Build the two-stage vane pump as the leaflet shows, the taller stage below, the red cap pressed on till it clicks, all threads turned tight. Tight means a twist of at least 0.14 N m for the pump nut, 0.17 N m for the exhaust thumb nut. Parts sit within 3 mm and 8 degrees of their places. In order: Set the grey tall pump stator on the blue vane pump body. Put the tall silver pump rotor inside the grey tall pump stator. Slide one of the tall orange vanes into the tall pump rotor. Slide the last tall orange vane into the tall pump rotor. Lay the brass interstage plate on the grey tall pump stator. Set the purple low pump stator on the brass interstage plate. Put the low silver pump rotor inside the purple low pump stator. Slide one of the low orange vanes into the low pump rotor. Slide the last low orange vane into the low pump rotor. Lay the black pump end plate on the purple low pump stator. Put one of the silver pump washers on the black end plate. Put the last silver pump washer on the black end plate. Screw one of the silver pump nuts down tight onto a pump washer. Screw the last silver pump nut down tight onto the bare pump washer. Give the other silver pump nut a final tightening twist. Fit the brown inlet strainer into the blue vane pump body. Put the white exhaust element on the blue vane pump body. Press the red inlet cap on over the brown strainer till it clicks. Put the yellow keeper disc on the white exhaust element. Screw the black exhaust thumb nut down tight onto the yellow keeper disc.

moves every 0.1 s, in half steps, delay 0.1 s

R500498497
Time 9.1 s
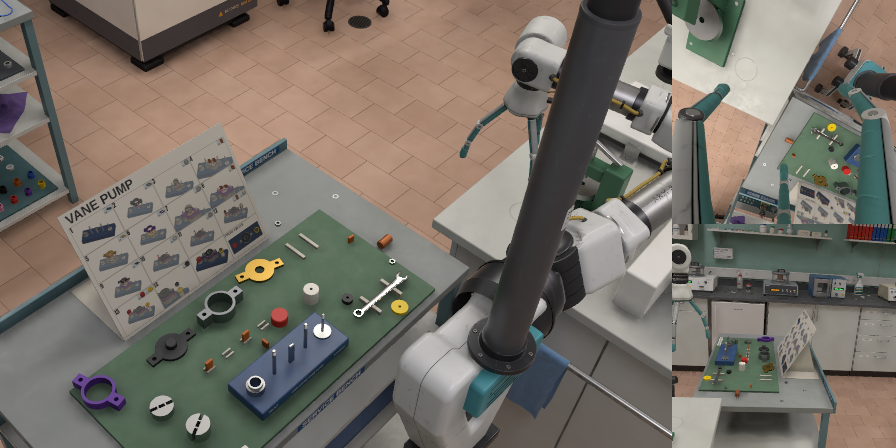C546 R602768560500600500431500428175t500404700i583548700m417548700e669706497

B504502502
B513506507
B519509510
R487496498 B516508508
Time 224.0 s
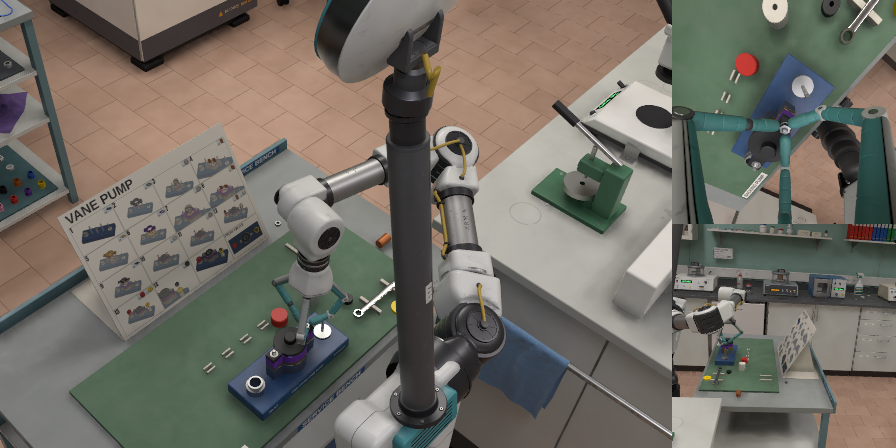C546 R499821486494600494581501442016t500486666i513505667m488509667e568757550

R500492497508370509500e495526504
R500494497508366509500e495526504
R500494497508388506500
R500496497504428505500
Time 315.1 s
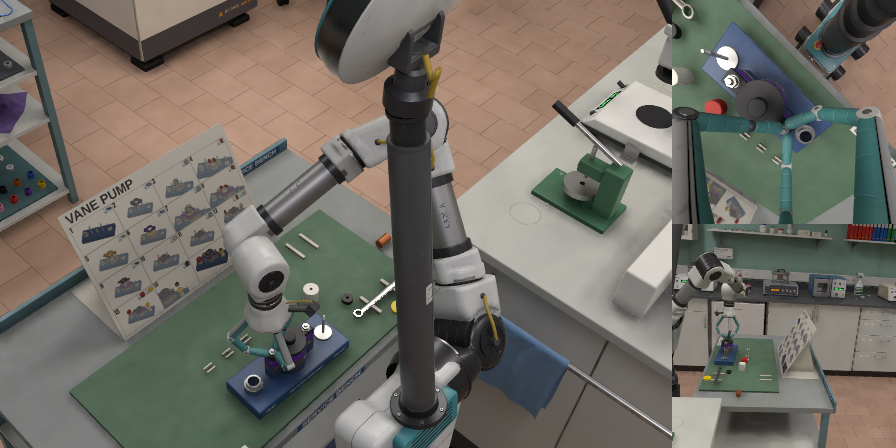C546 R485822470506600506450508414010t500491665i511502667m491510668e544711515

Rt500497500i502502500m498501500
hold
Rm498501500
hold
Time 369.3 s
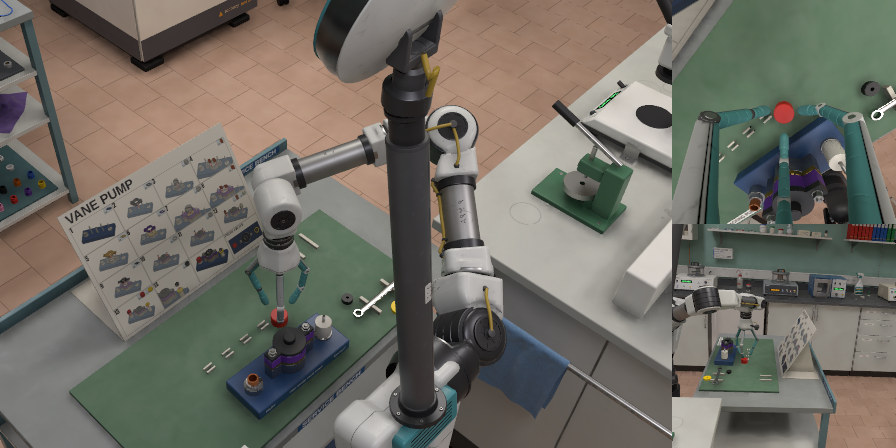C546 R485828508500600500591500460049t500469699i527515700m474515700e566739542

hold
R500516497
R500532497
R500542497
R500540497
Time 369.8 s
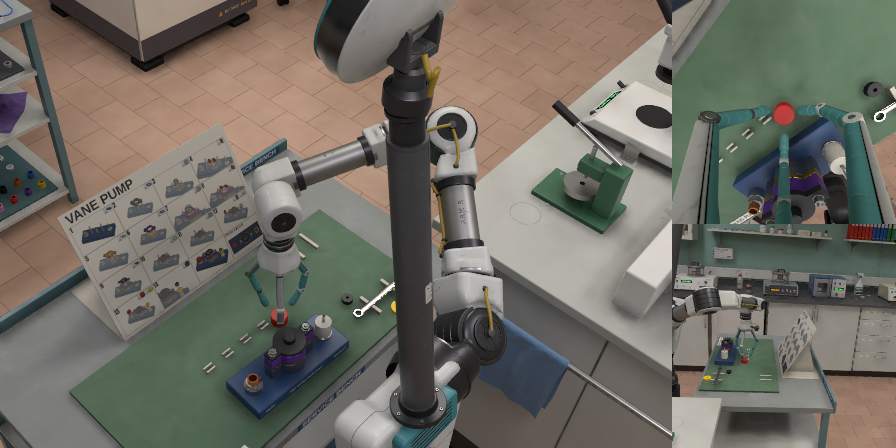C546 R485831508500600500592500460049t500469699i527515700m474515700e565740543

R500528497
hold
hold
Rt500502500i497498500m503498500
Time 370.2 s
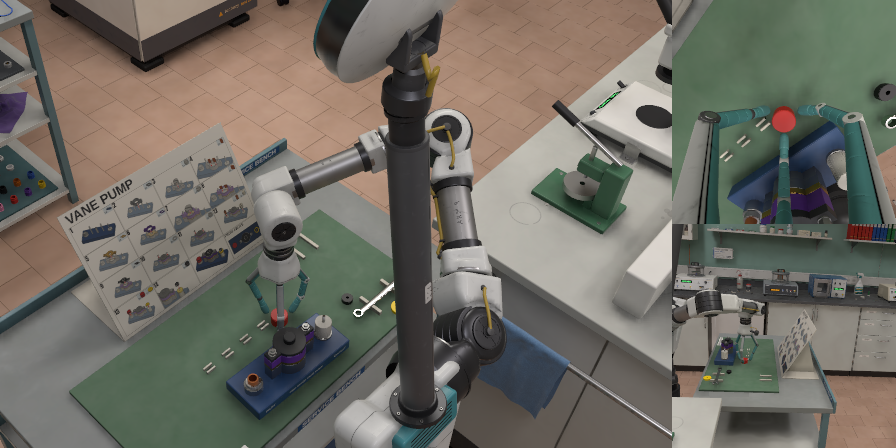C546 R485836508500600500591500460049t500469699i527515700m474515700e564742544

Rt500505500i495497500m505497500
hold
Rt500504500i495497500m505497500
Rt500504500i495497500m505497500
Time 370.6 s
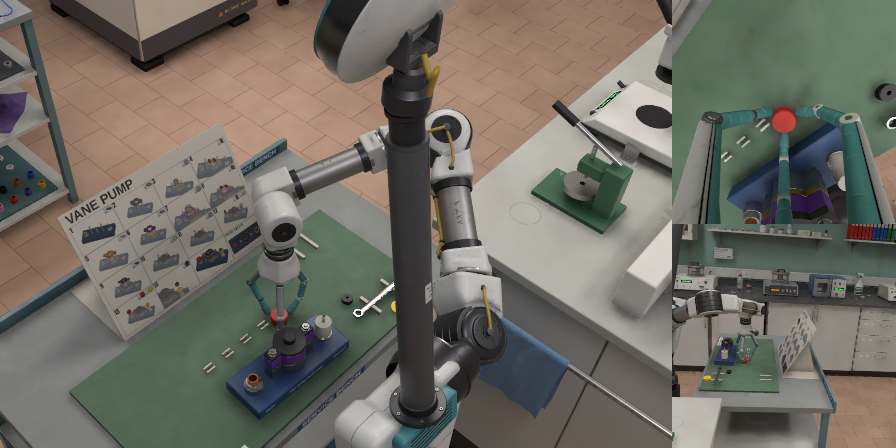C546 R485836508500600500592500460039t500474699i522513700m478513700e564742544

Rt500504500i495497500m505497500
Rt500501500i498499499m503499499
Rt500507498i490494496m510494496
Rt500513496i482490493m518490493
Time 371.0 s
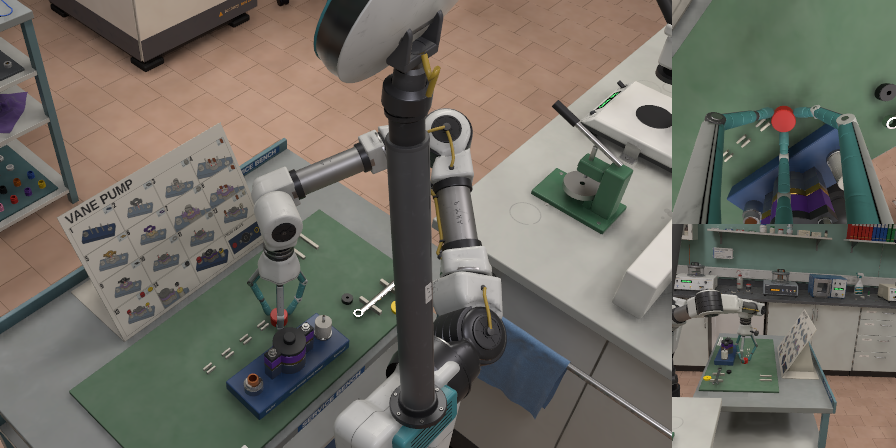C546 R485836508500600500592500460034t500476700i520511700m480511700e564742544

Rt500517495i478488492m522488492
R500496497t500516495
R500484497m521487492
R500470497
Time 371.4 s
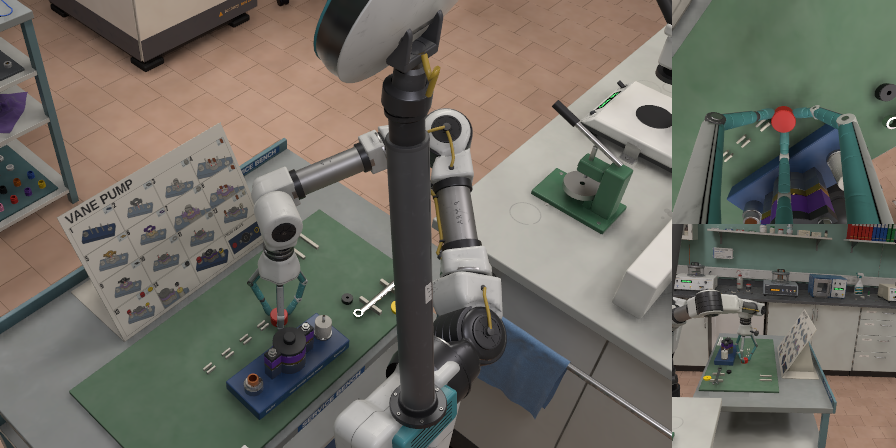C546 R485836508500600500592500460031t500478699i519511699m482511699e564742544

R500458497e509484492
R500456497
R500466497
R500480497
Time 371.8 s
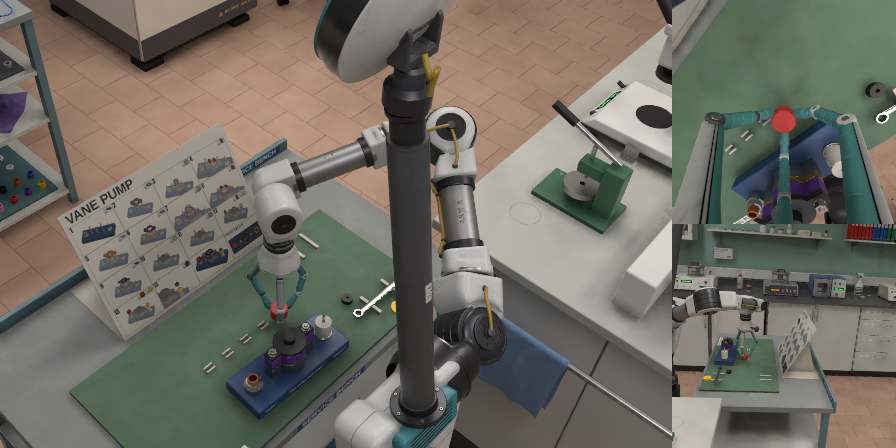C546 R485830508500600500592500460031t500478699i519511699m482511699e565740543

hold
hold
hold
hold
R499480490500496500500
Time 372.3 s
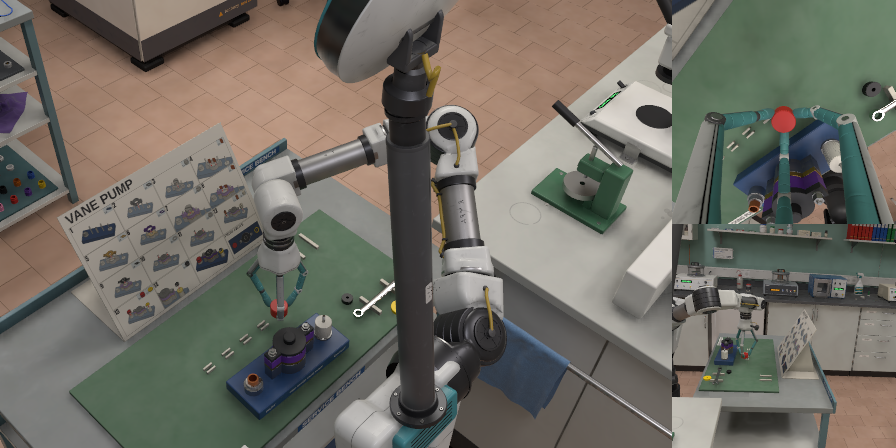C546 R485829508500600500592500460031t500478699i519511699m482511699e566739542

R496458480500492500500
R494432465502482499500
R490414451502470499500
R488406434502458499500m520486492e479460476
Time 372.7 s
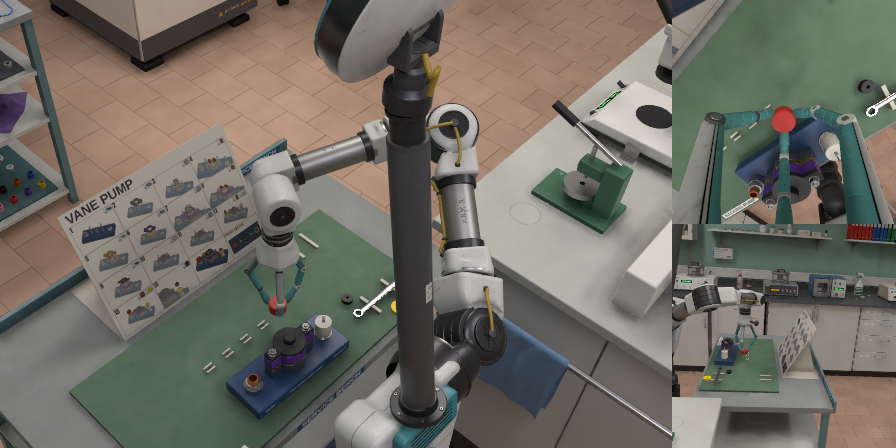C546 R485822505500600500594500465031t500478699i519511699m482511699e565737541

R485404418503448500500
R481420401503436500500
R479438386503426500500
R476456376502418499500e426474466
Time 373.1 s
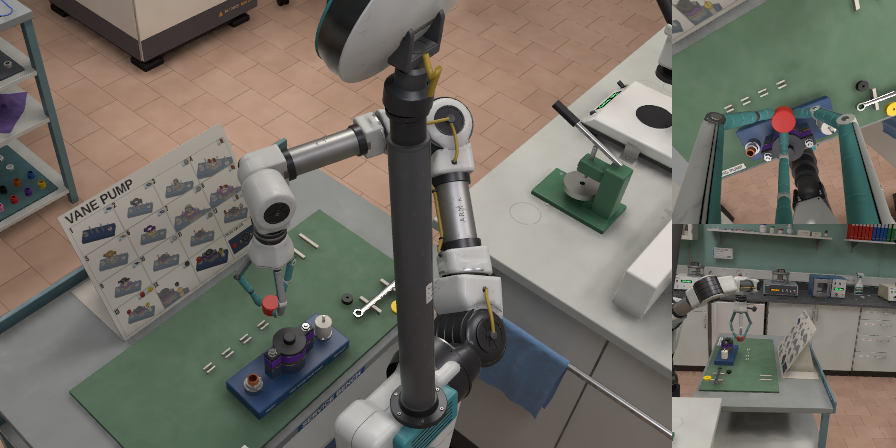C546 R482808492500600502600500495031t500477699i518511699m481511699e560729536

R477470372502414499500e421478463
R477494375503416500500
R479520383501422502500
R485552408500444500500
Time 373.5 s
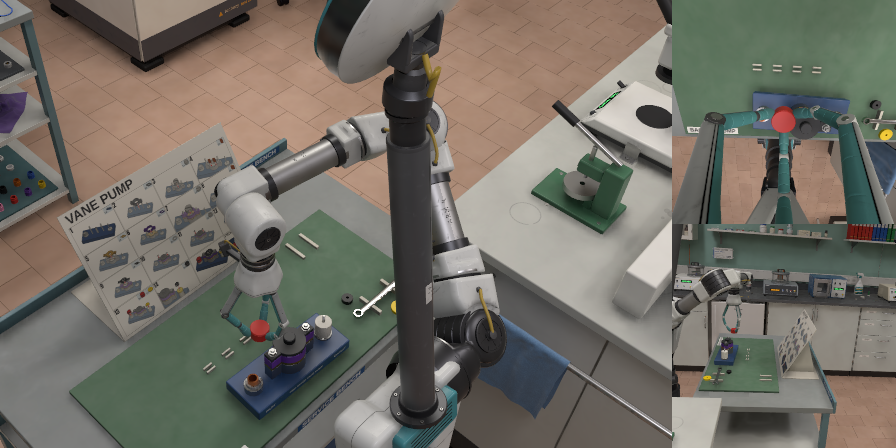C546 R478804472499600503591499541031t500477699i518511699m481511699e546725530

R488572434498466501500
R495574457498484501500
R498564473e470520499
R500540484
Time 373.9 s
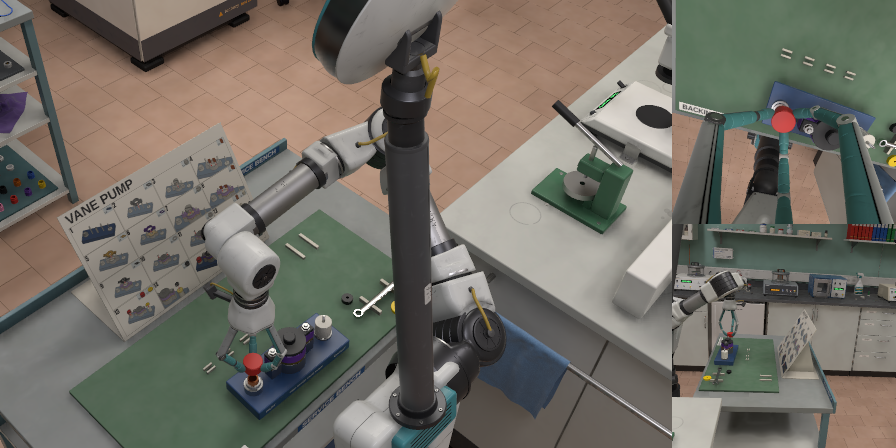C546 R476815462498600503581500558031t500477699i518511699m481511699e534728527

hold
R499506496500500500500
hold
hold
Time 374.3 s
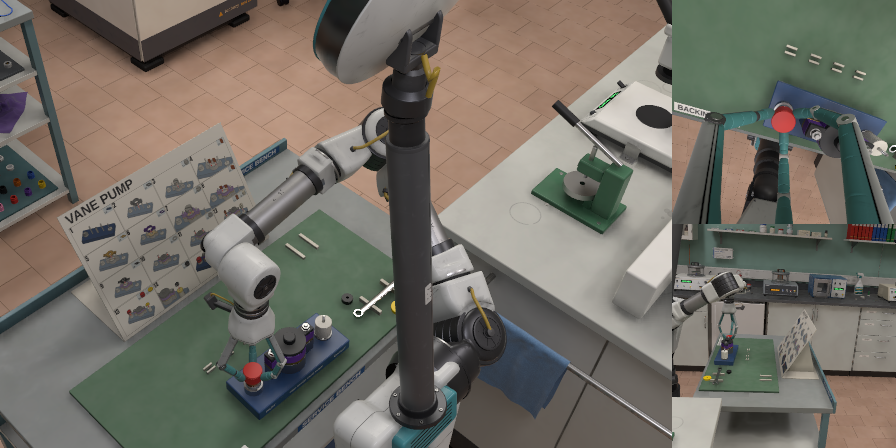C546 R476819461498600503581500559031t500477699i518511699m481511699e532729526

hold
R491508505487500482500
R483518511476500468500
R482522513476500468500
R491518508m522487492
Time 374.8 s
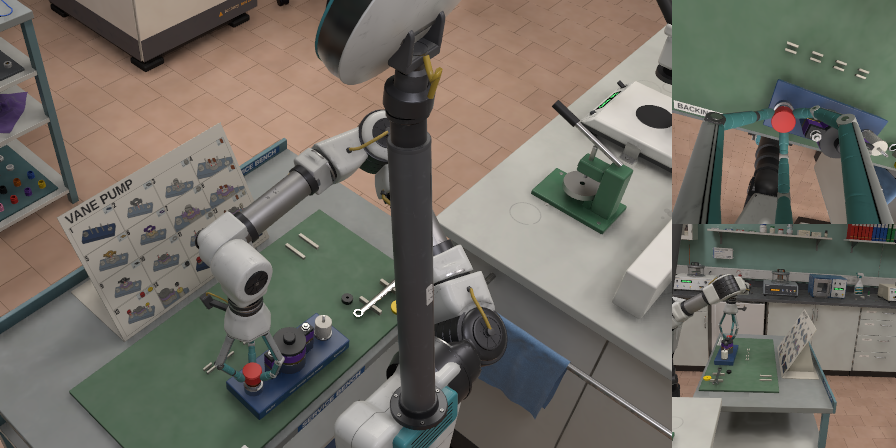C546 R475820461505600497581497559031t500477699i518511699m481511699e530733528

R502508496
R508504491
R507502489505500506500
R508502491512500511500
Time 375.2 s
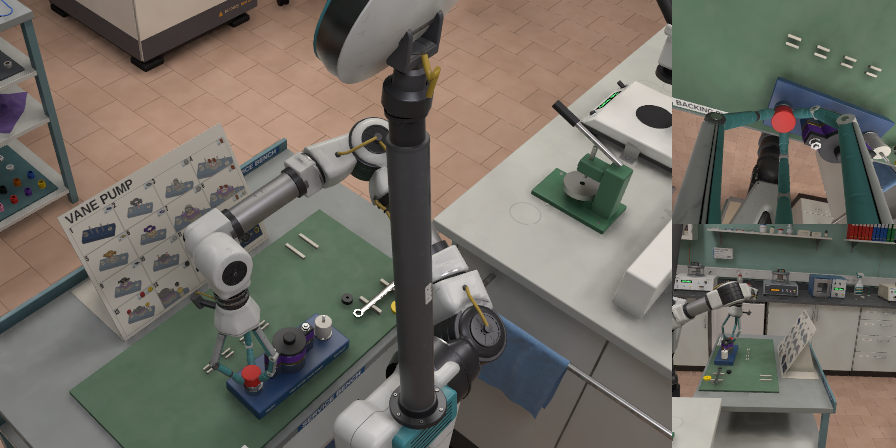C546 R475822461514599490581495559031t500477699i518511699m481511699e528738530

R508500488517500517500
R507502489518500518500
hold
R502500496506500508500
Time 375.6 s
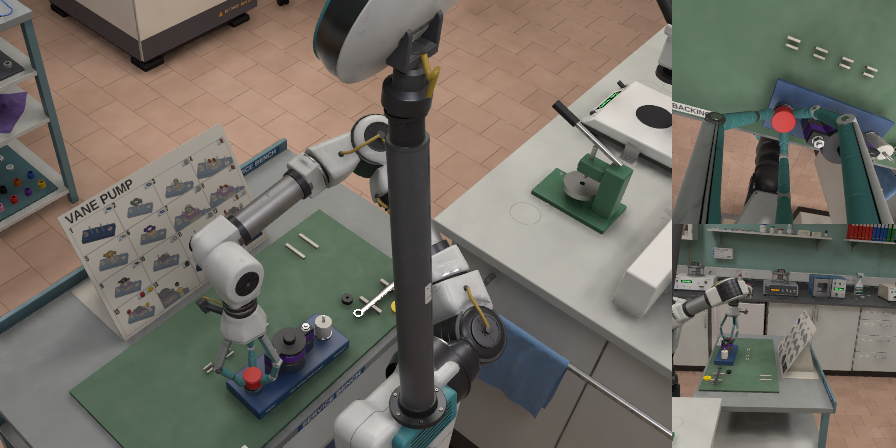C546 R476823461506600498581496559031t500477699i518511699m481511699e528734528

hold
hold
hold
R500502497t500525491i467481485m534479484
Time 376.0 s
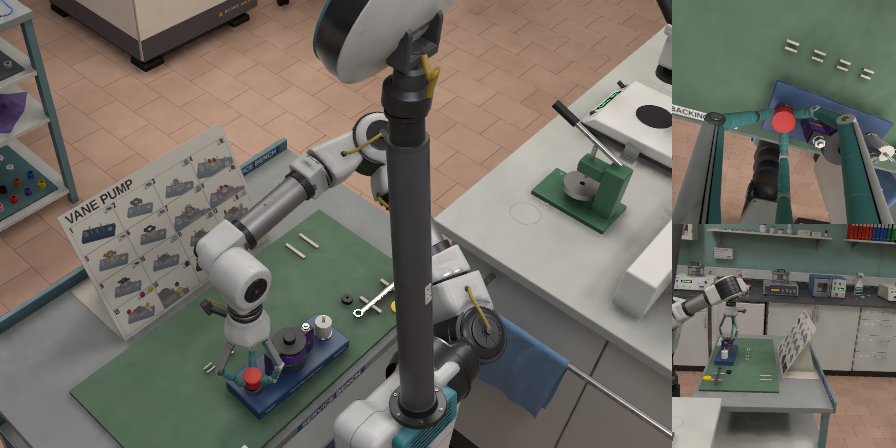C546 R476823461503600501581497558031t500477699i518511699m481511699e529733527

R500506497t500539483i452473472m549471471
R500510497t500539483i451472472m550470470
R500512497i451471471m550469469
R500512497m550468469
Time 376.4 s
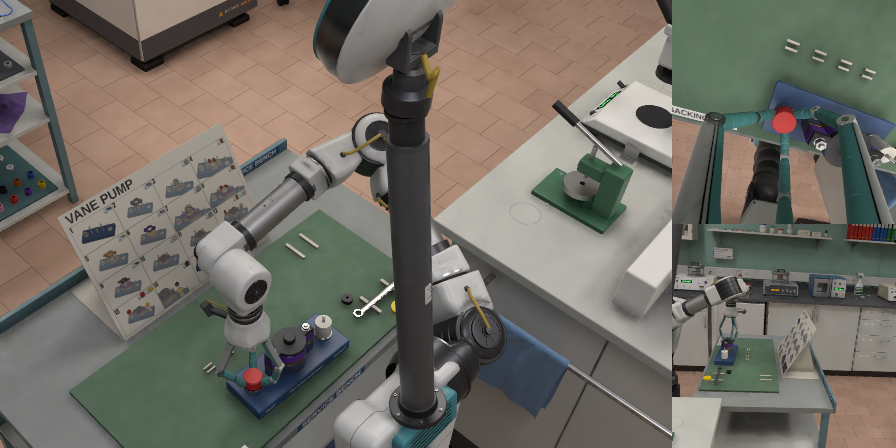C546 R476824461503600501581497558030t500479697i518511699m482512699e529733527

R500514497
R502518499
R500520500e498504501
R500522500m550470471e498504501
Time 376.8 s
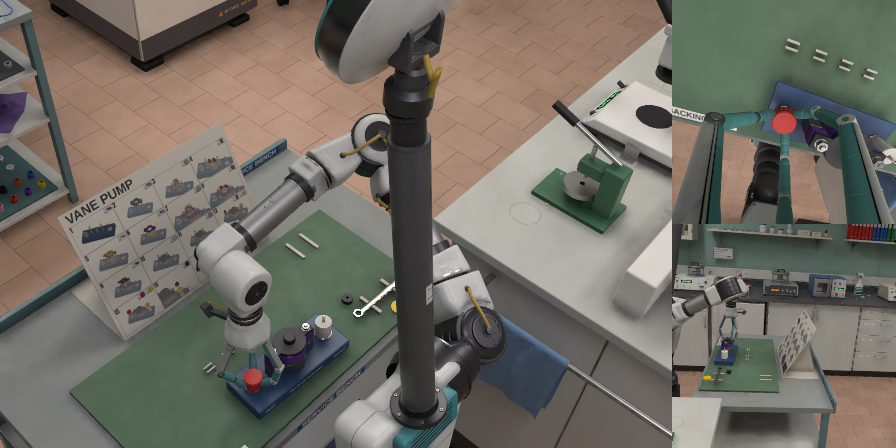C546 R476825461503600501581497558029t500480697i517511698m482512699e528733527

R500524500e494508500
R499524498
R500526500
hold
hold
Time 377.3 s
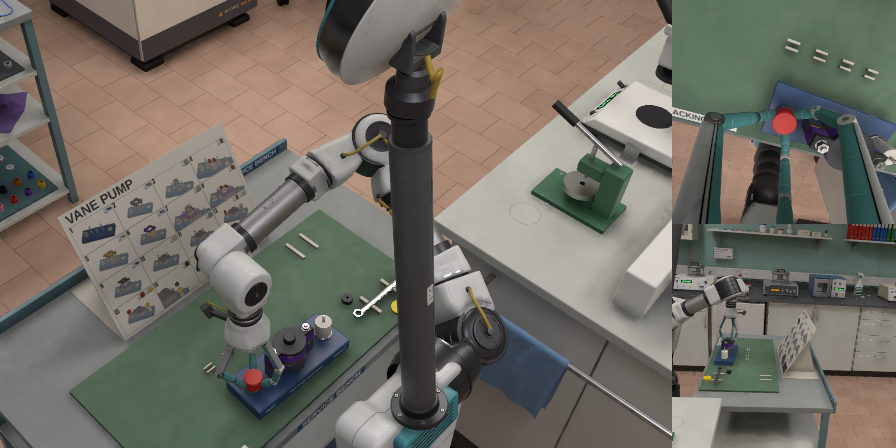C546 R475826461503600501581498558029t500480697i517511698m482513699e528733527

R502518499
R502512499
R502506499
R502500499
R502496499
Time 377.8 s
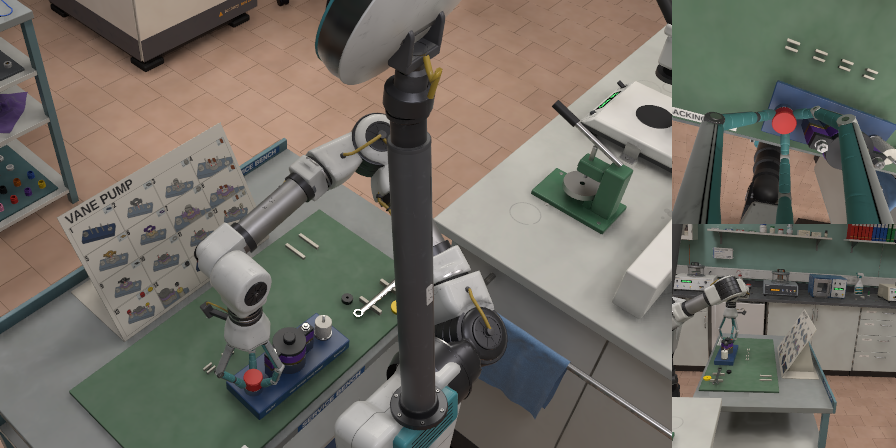C546 R476825461503600501581497558029t500480697i517511698m482512699e528733527

R500494497
R500494497
hold
hold
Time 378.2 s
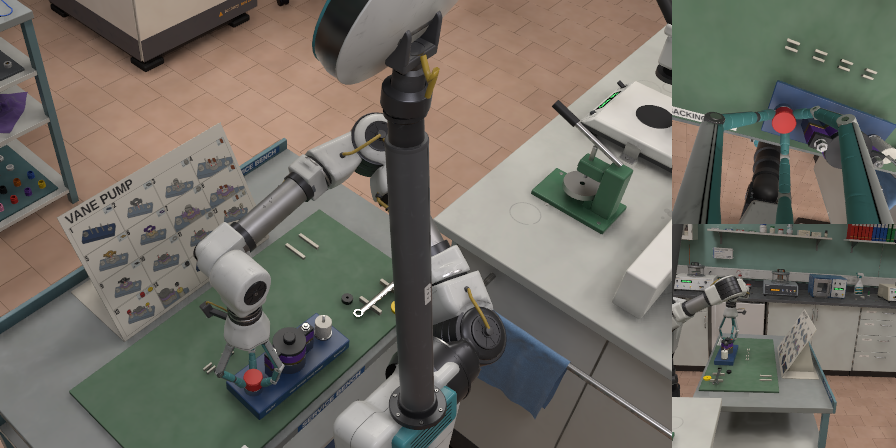C546 R476825461503600501581497558029t500479697i517511698m482512699e528733527

Rt500520494i474484489m527483489
Rt500501500i500500501m500500501
Rt500499500i501500500m499500500
Rt500499499i501501499m499501499
Rt500499499i501500499m500501499
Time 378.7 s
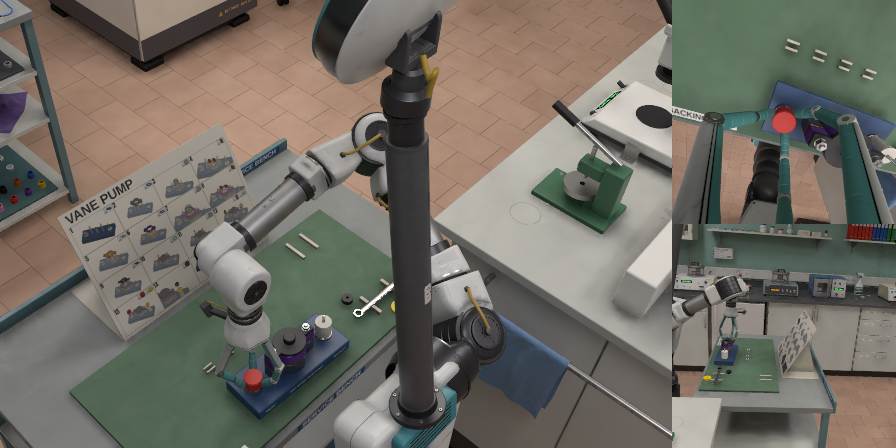C546 R475825461503600501581497558035t500477698i519512699m479513700e529733527

Rt500498500i501501500m499501500
Rt500497500i502501500m498501500
Rt500499500m499501500
R500488497t500499501i504502500m497501500
R500466497t500498502
R502442499
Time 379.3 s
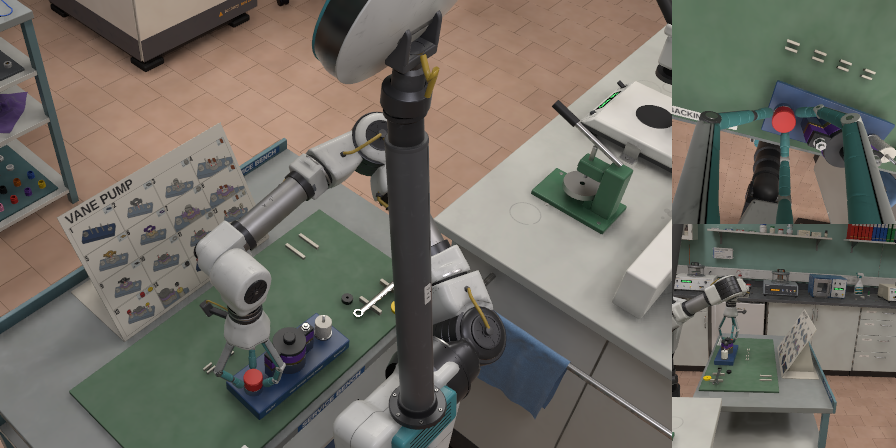C546 R475824461503600501581497559042t500474698i523514699m476515700e529732527

R507424502t500498501i502500501
R518416511501504502500m499499500
R538416526500514500500t500499500e569470512
R562426545500524500500
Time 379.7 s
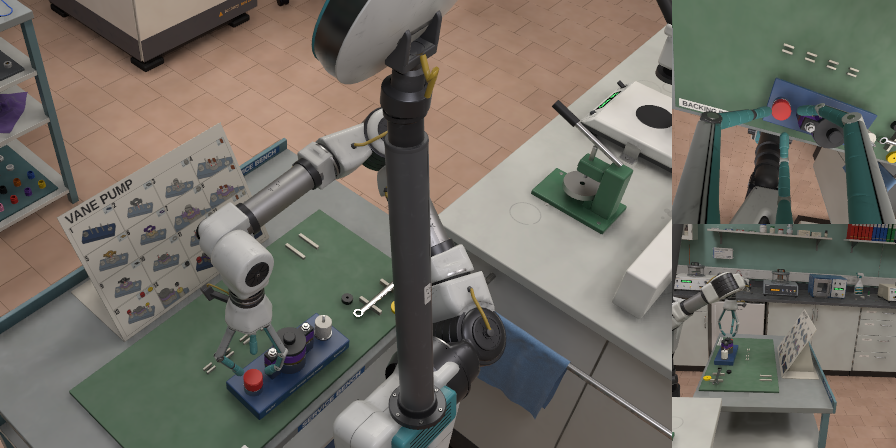C546 R477812462503600501582497558046t500471699i526515700m475515700e533729527

R583446563500534500500
R599468576500540500500
R607484582500544500500e645518547
R610494582500546500500
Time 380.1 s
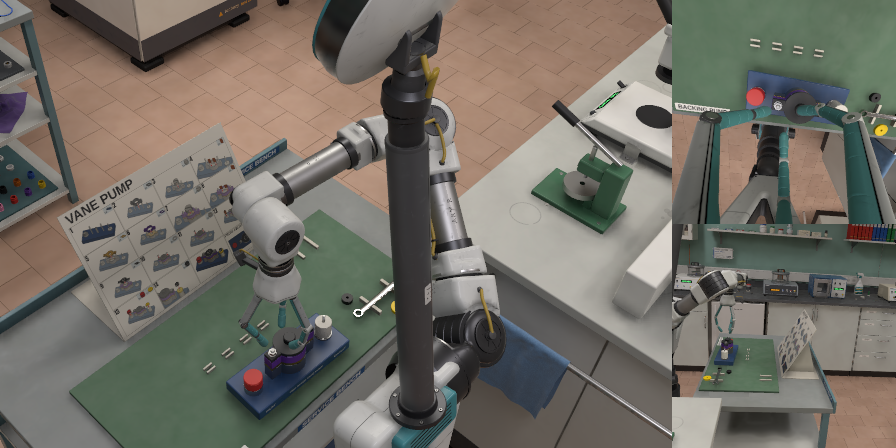C546 R490804473502600500591498541046t500471699i526515700m475514700e550726532

R611498581500546500500
R611508581502546499500
R609520581502546499500e652566528
R604532579503544500500e649578520
